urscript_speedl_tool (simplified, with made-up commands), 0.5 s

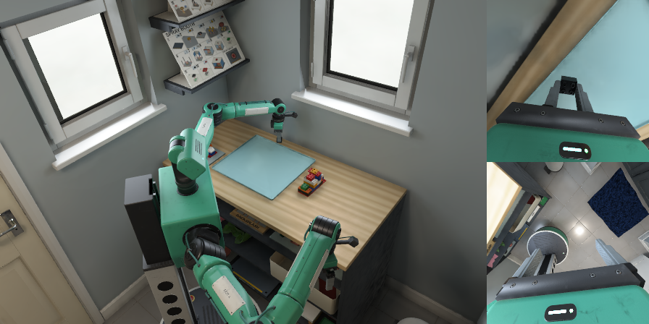R 171 1103 779, 0 100 0, 20 0 -98, 110. L 99 1282 1825, 0 100 0, -14 0 -99, 30. Base. Camera 1374, -5 62 78, 100 8 0

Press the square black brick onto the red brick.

right: speedl(in_tool([0.000, 0.001, 0.000, 0.00, 0.00, 0.00]), a=5)
right: rq_move(0)
left: speedl(in_tool([0.106, 0.192, -0.052, 0.00, 0.00, -0.54]), a=5)
left: rq_move(214)
set_base([0.000, 0.000, 0.000])
